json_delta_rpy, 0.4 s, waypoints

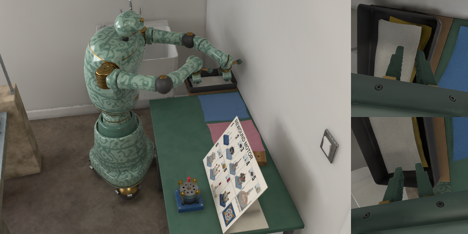R 506 139 80, -4 51 -86, 35 -80 -49, 21. L 670 215 76, -1 50 -87, 35 -81 -47, 21. Base. Camera 953 -1691 1335, -24 74 -63, 96 29 -2

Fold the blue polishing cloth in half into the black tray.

{"right": {"position": {"x": -11.4, "y": 1.8, "z": 33.2}, "rotation": {"roll": -9.7, "pitch": -2.2, "yaw": 1.1}, "grip": 0.34}, "left": {"position": {"x": -12.1, "y": 3.3, "z": 33.9}, "rotation": {"roll": -9.8, "pitch": -2.0, "yaw": 1.1}, "grip": 0.34}}
